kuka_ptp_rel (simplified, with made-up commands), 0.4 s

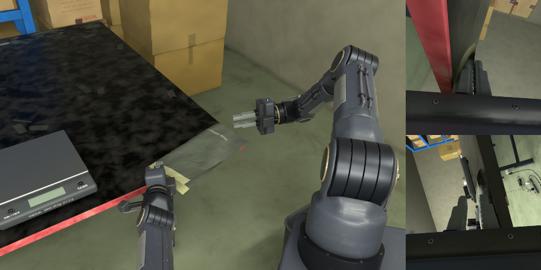R joints 95 63 20 64 -123 -83 -44, 318 -634 832, 93 35 -12, -17 11 -98, 18. L joints -5 118 67 55 42 7 -54, 503 -384 820, 24 -96 -15, 18 -10 98, 2. Torso joints 518. Camera 259 333 1524, 14 -78 -62, -98 -19 3

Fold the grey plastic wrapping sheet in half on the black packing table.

R: PTP_REL {A1 -3.45, A2 -9.31, A3 -3.81, A4 2.69, A5 -5.81, A6 3.25, A7 0.38}
L: GRIP(3.3)
